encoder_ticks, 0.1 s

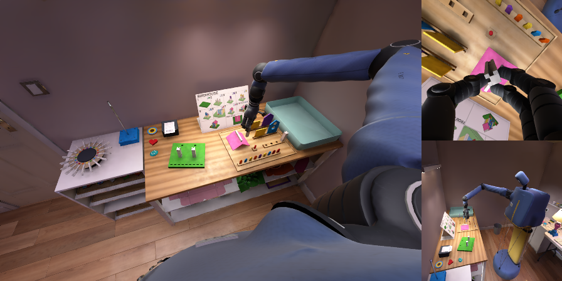R joints 94 64 -114 98 -69 -1 6, 700 -530 193, -1 1 -100, -47 88 1, 8, tips 0 -17 175, 15 19 178, -15 8 175. Torso joints 860. Base. Head -22 50. Camera 128 -38 911, 59 -24 -77, -37 -93 0
3113,2771,752,3166,1258,2035,2116,8,0,-17,175,15,19,178,-15,8,175,860,0,0,2048,1799,2616

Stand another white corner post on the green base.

3105,2716,770,3169,1251,2041,2317,0,0,-9,172,15,7,174,-15,8,174,861,0,0,2048,1799,2616
